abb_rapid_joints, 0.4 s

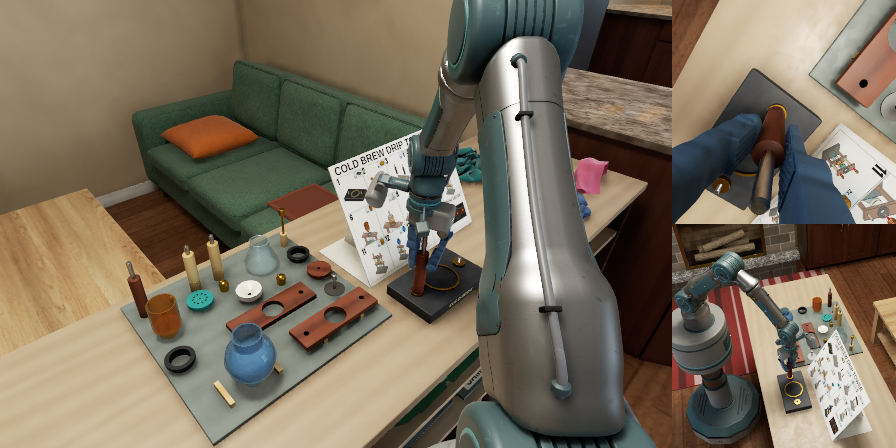R joints 29 42 98 0 40 27, 534 -278 118, 0 0 -100, 83 55 0, 24. Torso joints 229. Base. Camera -33 223 713, 73 -39 -56, -47 -88 0
MoveAbsJ [28.9,42.0,98.0,0.2,40.1,27.3], vmax, fine, tool0;
g_MoveTo 23.6;
Set_torso [228.9];
Set_base [0.0,0.0,0.0];

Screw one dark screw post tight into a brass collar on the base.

MoveAbsJ [29.9,42.4,97.0,0.5,40.5,80.9], vmax, fine, tool0;
g_MoveTo 17.9;
Set_base [0.1,-0.1,0.0];
